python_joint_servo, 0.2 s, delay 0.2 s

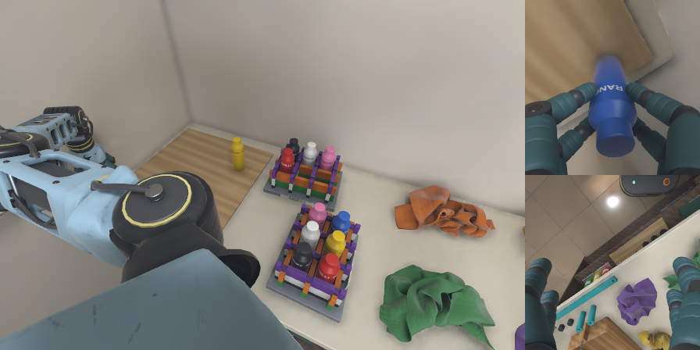R joints -8 127 23 119 -53 82 127, 377 -284 1231, 0 0 -100, 0 100 0, 112, tips 19 -66 131, 19 66 131, -19 66 131, -19 -66 131. L joints 91 136 -112 55 -85 64 101, -114 777 991, -8 17 -98, -100 -2 8, 25, tips 19 19 130, 19 -22 131, -19 -20 131, -19 21 131. Torso joints 819. Base. Head 62 45. Camera 88 74 1522, 33 62 -71, 88 -47 0
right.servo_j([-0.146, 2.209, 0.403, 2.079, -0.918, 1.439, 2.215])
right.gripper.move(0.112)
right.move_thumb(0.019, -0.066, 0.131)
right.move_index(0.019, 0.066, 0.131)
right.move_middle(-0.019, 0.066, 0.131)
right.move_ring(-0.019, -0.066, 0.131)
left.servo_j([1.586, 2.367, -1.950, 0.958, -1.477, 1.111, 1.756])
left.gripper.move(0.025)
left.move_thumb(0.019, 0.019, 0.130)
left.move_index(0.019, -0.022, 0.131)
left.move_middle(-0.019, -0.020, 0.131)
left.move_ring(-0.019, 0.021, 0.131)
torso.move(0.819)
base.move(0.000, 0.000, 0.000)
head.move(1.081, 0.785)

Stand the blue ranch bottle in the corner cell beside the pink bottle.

right.servo_j([-0.145, 2.207, 0.402, 2.079, -0.919, 1.439, 2.214])
left.servo_j([1.542, 2.387, -1.912, 1.013, -1.473, 1.126, 1.776])
left.gripper.move(0.009)
left.move_thumb(0.019, 0.005, 0.125)
left.move_index(0.019, -0.001, 0.122)
left.move_middle(-0.019, 0.002, 0.121)
left.move_ring(-0.019, -0.001, 0.121)
